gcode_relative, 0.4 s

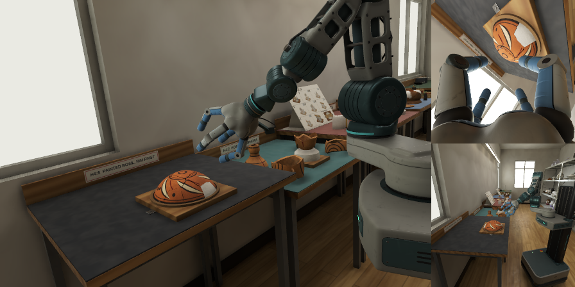R 560 -45 190, 81 -6 -58, 9 100 2, 89, tips 0 -54 158, 55 0 158, 0 54 157, -54 0 157. Base. Camera 155 677 371, 47 -85 -22, -88 -46 -11

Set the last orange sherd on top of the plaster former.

M2
